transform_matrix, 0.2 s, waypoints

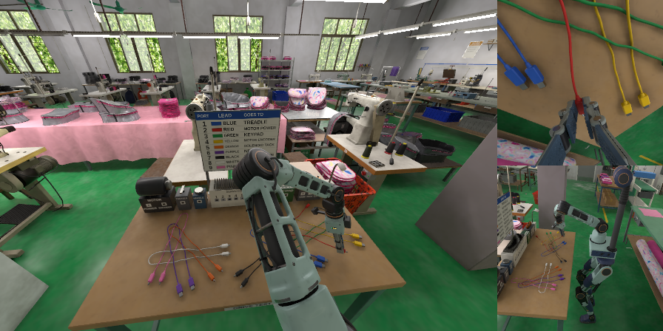R 379 -303 56, -21 -30 -93, 81 -58 0, 13. Base. Head -6 32. Camera 9 126 724, 84 -9 -53, -10 -99 0
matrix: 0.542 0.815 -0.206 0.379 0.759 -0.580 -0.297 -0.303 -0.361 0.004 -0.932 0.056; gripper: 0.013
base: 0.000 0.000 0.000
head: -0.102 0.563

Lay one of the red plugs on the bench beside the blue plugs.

matrix: 0.566 0.796 -0.216 0.371 0.741 -0.606 -0.291 -0.307 -0.362 0.004 -0.932 0.027; gripper: 0.000
head: -0.095 0.547
